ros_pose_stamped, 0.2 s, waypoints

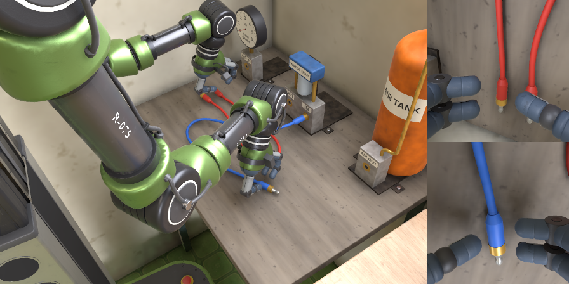R 394 -36 19, 18 1 -98, 87 46 16, 27, tips 0 -22 128, 12 22 130, -12 22 130. L 440 299 72, 30 18 -94, -94 -10 -32, 28, tips 0 23 130, 12 -22 130, -12 -22 130. Base. Camera 111 -561 794, 22 66 -72, 91 -41 -11
right_pose: {position: {x: 0.3942, y: -0.0358, z: 0.0186}, orientation: {x: 0.519, y: 0.850, z: 0.050, w: 0.073}}
right_gripper: {position: 0.0268}
right_thumb: {thumb_x: 0.0000, thumb_y: -0.0220, thumb_z: 0.1281}
right_index: {index_x: 0.0115, index_y: 0.0221, index_z: 0.1301}
right_middle: {middle_x: -0.0115, middle_y: 0.0218, middle_z: 0.1300}
left_pose: {position: {x: 0.4405, y: 0.2993, z: 0.0716}, orientation: {x: -0.740, y: 0.648, z: -0.057, w: 0.169}}
left_gripper: {position: 0.0279}
left_thumb: {thumb_x: 0.0000, thumb_y: 0.0231, thumb_z: 0.1296}
left_index: {index_x: 0.0115, index_y: -0.0219, index_z: 0.1304}
left_middle: {middle_x: -0.0115, middle_y: -0.0219, middle_z: 0.1304}
base: {forward: 0.0000, left: 0.0000, turn_left: 0.000}

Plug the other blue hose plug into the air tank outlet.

right_pose: {position: {x: 0.3943, y: -0.0349, z: -0.0013}, orientation: {x: 0.521, y: 0.852, z: 0.014, w: 0.051}}
right_gripper: {position: 0.0277}
right_thumb: {thumb_x: 0.0000, thumb_y: -0.0228, thumb_z: 0.1299}
right_index: {index_x: 0.0115, index_y: 0.0221, index_z: 0.1309}
right_middle: {middle_x: -0.0115, middle_y: 0.0218, middle_z: 0.1308}
left_pose: {position: {x: 0.4400, y: 0.2993, z: 0.0719}, orientation: {x: -0.739, y: 0.649, z: -0.060, w: 0.170}}
left_gripper: {position: 0.0285}
left_thumb: {thumb_x: 0.0000, thumb_y: 0.0233, thumb_z: 0.1297}
left_index: {index_x: 0.0115, index_y: -0.0224, index_z: 0.1306}
left_middle: {middle_x: -0.0115, middle_y: -0.0224, middle_z: 0.1306}
base: {forward: -0.0005, left: 0.0003, turn_left: 0.000}
